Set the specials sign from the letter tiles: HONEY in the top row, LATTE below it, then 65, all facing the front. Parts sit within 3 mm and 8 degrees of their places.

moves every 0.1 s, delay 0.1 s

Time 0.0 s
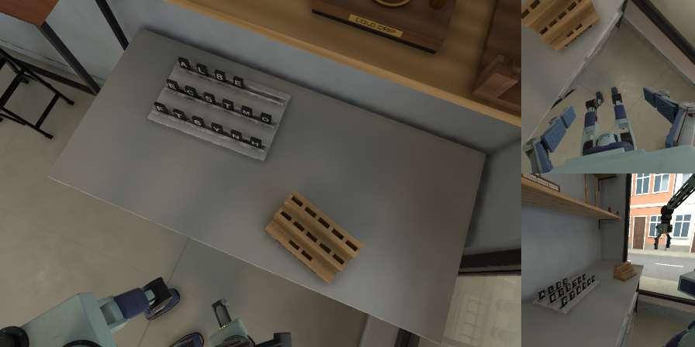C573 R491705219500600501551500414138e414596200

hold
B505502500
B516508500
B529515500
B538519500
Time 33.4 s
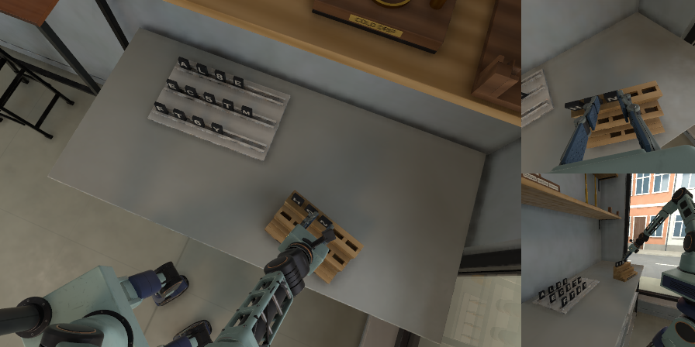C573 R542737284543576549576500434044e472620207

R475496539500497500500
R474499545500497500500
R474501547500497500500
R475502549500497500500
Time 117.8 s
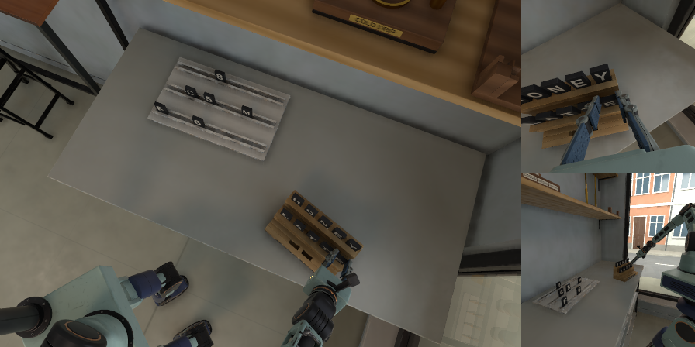C573 R559754260543576549575500434034e482640184

hold
R500500500500500500510
R500500500500500500504
hold
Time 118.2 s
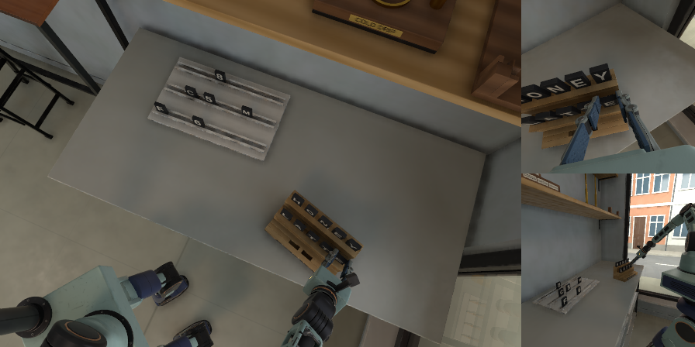C573 R559755260543576549575500434040e482640184

hold
hold
hold
R498496497
R495491494
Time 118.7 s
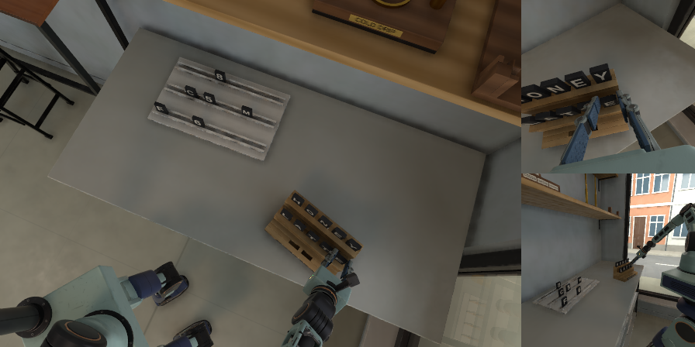C573 R559755260543576549575500434039e482640184

R491488495
R487488500500499500515
R479490511
R471493522500498501500
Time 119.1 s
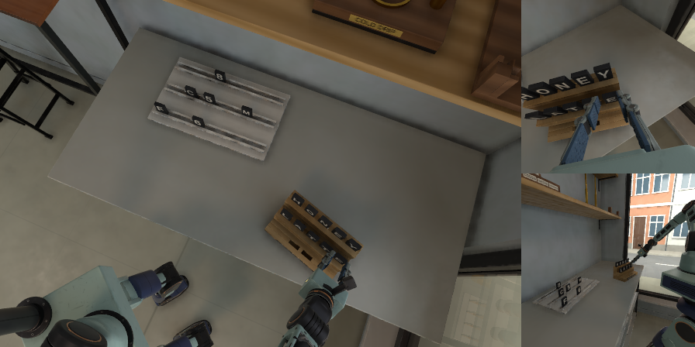C573 R555750258543576549576499435042e478636182

R465495532
R462496536500498500500
R461497539500497500500
R461499539500496501500
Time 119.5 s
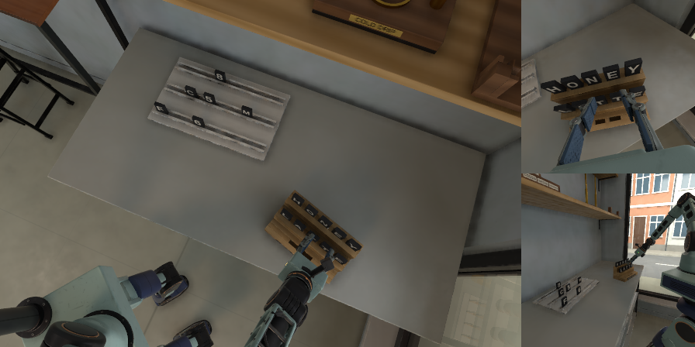C573 R541747271541576550577500437054e474624198

R463500539500496501500
R463500539500497500500
R462500540499496500500
R463501540499496500500
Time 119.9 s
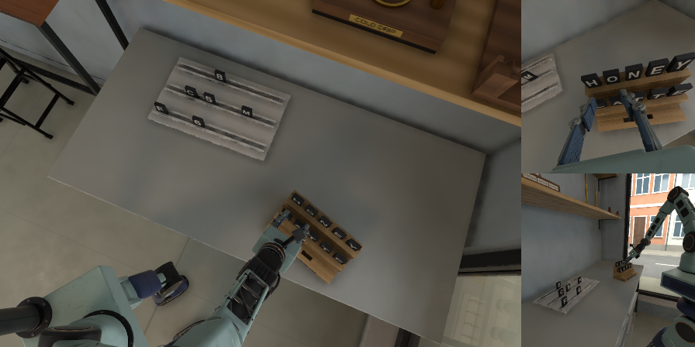C573 R524747288538576553581500441054e469618218

R464501540500496500500
R464502540500496500500
R463502541500496500500
R463502541500496500500
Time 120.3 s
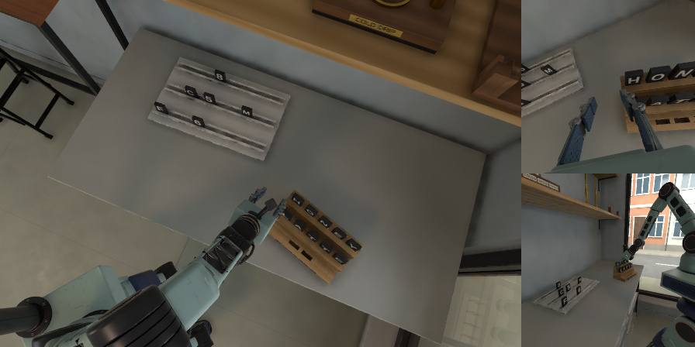C573 R509748306535576554584500446054e463616235

R463502541500496500500
R464503541500496500500
R464503541500495500500
R465504540500496500500
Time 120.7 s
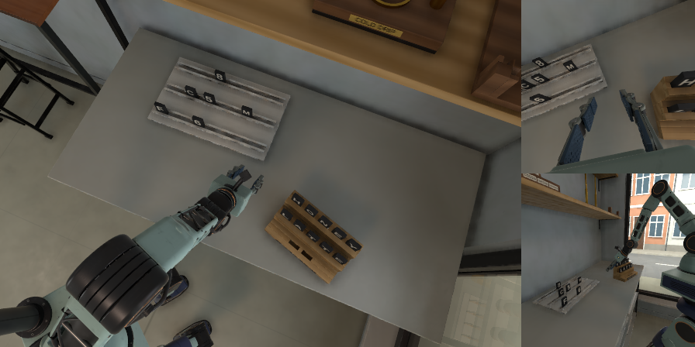C573 R493749324532576557587500451054e455616250

R464504541500496500500
R464505541500496500500
R465505540500497500500
R465505540500497500500
